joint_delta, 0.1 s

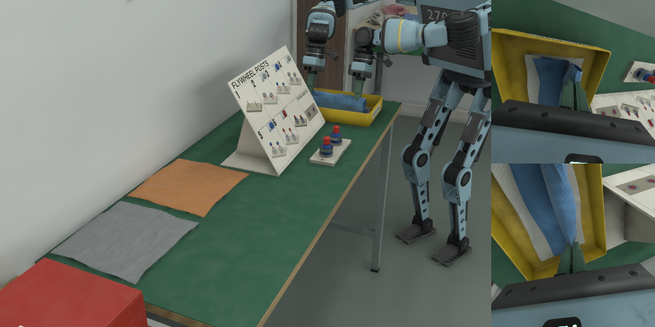R joints 96 28 -86 72 72 -65 -72, 643 -156 75, 29 14 -95, 83 46 32, 2. L joints 99 5 -96 75 -119 84 12, 560 5 73, 30 15 -94, 83 44 33, 2. Torso joints 454. Base. Camera 1809 1257 721, -47 -76 -46, -84 54 -4

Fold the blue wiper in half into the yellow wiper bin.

R490486502474493522490501 L493499491484486484495501 B500500500
